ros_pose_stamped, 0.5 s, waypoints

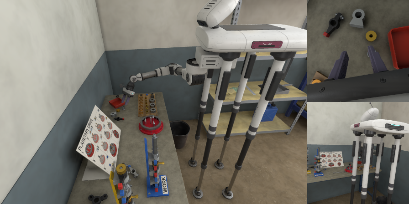R 796 -146 88, 37 40 -84, 73 -68 0, 43. Base. Camera 434 1014 845, 8 -84 -54, -100 -7 -3
pose: {position: {x: 0.7957, y: -0.1462, z: 0.0877}, orientation: {x: -0.879, y: -0.385, z: -0.259, w: 0.114}}
gripper: {position: 0.0426}
base: {forward: 0.0000, left: 0.0000, turn_left: 0.000}

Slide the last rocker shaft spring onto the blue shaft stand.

pose: {position: {x: 0.8112, y: -0.1753, z: 0.0763}, orientation: {x: -0.885, y: -0.369, z: -0.260, w: 0.110}}
base: {forward: -0.0002, left: 0.0000, turn_left: 0.000}
